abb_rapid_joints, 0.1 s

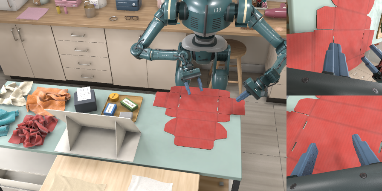R joints 47 35 -73 121 19 -68 53, 458 -24 80, 63 37 -68, 49 -87 -1, 64. L joints 44 50 -43 88 100 -68 14, 524 209 101, 19 -70 -69, -15 -71 69, 0. Torso joints 387. Base. Camera 1845 23 1273, -73 -19 -66, -19 98 -6
T_ROB_R: MoveAbsJ [46.7,34.5,-72.6,121.0,19.3,-67.8,53.1], vmax, fine, tool0;
T_ROB_R: g_MoveTo 64.1;
T_ROB_L: MoveAbsJ [43.5,50.4,-42.8,87.6,99.7,-67.7,13.9], vmax, fine, tool0;
T_ROB_L: g_MoveTo 0.0;
Set_torso [387.5];
Set_base [0.0,0.0,0.0];

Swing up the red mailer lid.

T_ROB_R: MoveAbsJ [42.2,29.2,-75.6,116.8,8.2,-62.2,54.1], vmax, fine, tool0;
T_ROB_R: g_MoveTo 104.1;
T_ROB_L: MoveAbsJ [40.6,43.3,-36.6,73.1,110.4,-66.2,-0.2], vmax, fine, tool0;
